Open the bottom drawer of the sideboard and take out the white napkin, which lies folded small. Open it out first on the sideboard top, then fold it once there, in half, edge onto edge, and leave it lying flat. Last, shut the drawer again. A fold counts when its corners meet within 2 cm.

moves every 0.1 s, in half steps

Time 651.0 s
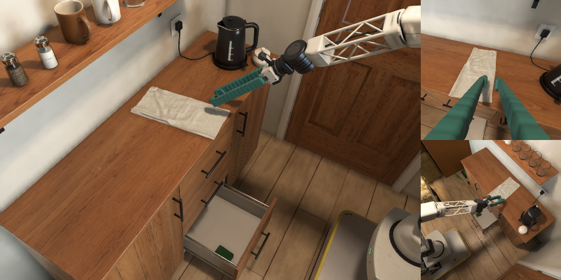C549 R512754526433570525535501594030e666607436

R510510500
hold
hold
hold
R507498488498502497500
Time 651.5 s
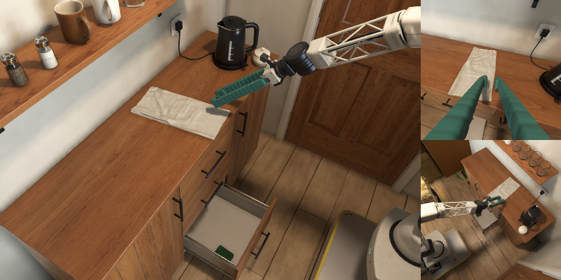C549 R513755526433570524535501594030e667607436

R516494482494502492500
R521490478493504490500
R524494479495504489500
R523492477495504489500
R524492479492504488500
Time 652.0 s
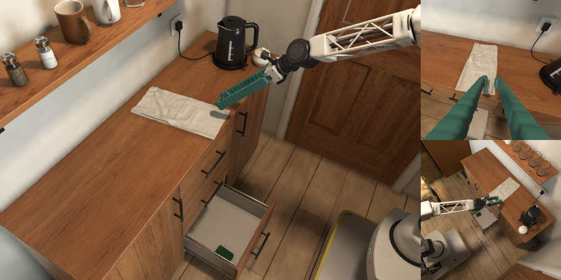C549 R519753520440576523538502592030e670605431

R532494469489504483500
R541492458488506479500
R548492453489508476500
R557502442486508473500
R567512428486510468500
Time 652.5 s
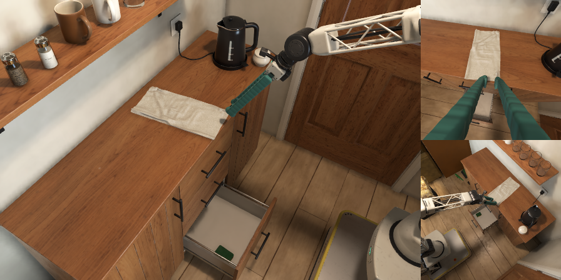C549 R531752507457589518545504589030e673603426

R571528423486510468500
R568544422485508471500
R562562427489506476500
R554574430489504481500
R545584438491502487500
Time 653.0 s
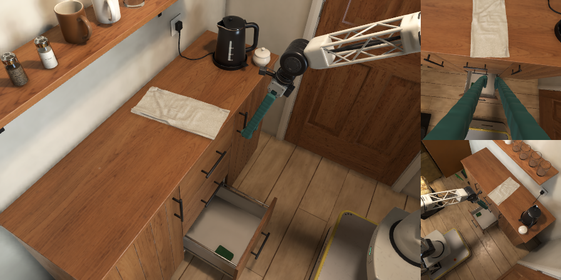C549 R548767488477597512551501586030e671603422

R541590446493502490500
R534594450
R531598453495500496500
R529598454495500496500
R530598455
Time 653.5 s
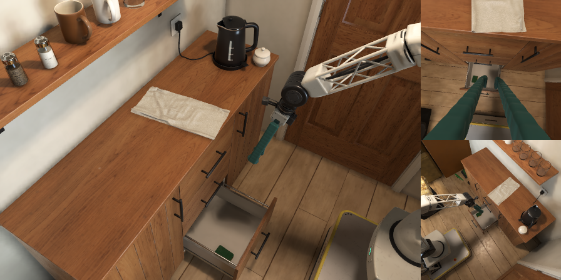C549 R556793475481598510552502585030e665605422

R530598455496500498500
R530598455496500498500
R530598455496500498500
R530598455
R530596455496500498500
